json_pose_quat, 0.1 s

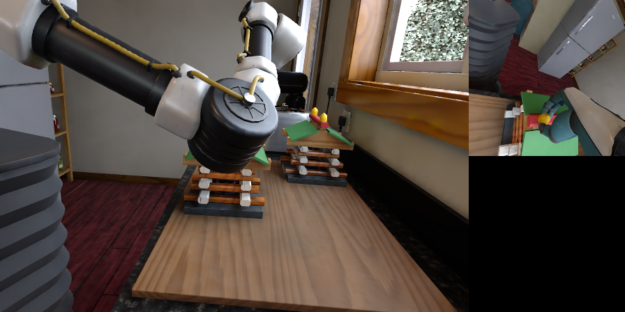R 407 -344 231, 3 1 -100, 14 99 2, 14, tips 14 33 125, 24 63 125, 6 61 125, -10 43 56, -22 41 51. Base. Camera -252 -615 366, 89 35 -28, 38 -92 6
{"arm": {"position": [0.407, -0.344, 0.231], "rotation": [0.014, 0.072, 0.997, 0.007], "gripper": 0.014, "thumb": [0.014, 0.033, 0.125], "index": [0.024, 0.063, 0.125], "middle": [0.006, 0.061, 0.125], "ring": [-0.010, 0.043, 0.056], "little": [-0.022, 0.041, 0.051]}, "base": [0.000, 0.000, 0.000]}

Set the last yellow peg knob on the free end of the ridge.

{"arm": {"gripper": 0.018, "thumb": [0.014, 0.030, 0.125], "index": [0.024, 0.067, 0.125], "middle": [0.006, 0.064, 0.125], "ring": [-0.010, 0.042, 0.056]}}
